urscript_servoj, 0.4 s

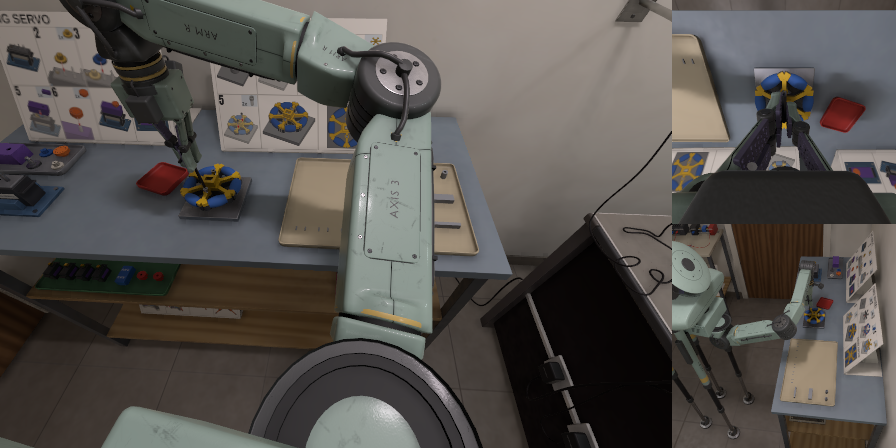R joints 2 109 -78 90 -71 102 83, 585 375 149, 0 0 -100, -16 99 0, 4. Torso joints 606. Base. Camera 229 16 489, 60 13 -79, 21 -98 0
servoj([0.0305, 1.9020, -1.3530, 1.5671, -1.2357, 1.7794, 1.4521])
rq_move(247)
set_torso([0.606])
set_base([0.000, 0.000, 0.0000])

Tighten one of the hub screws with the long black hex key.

servoj([0.0321, 1.8587, -1.3113, 1.5737, -1.2778, 1.8205, 0.4935])
rq_move(255)
set_base([0.000, 0.000, 0.0002])
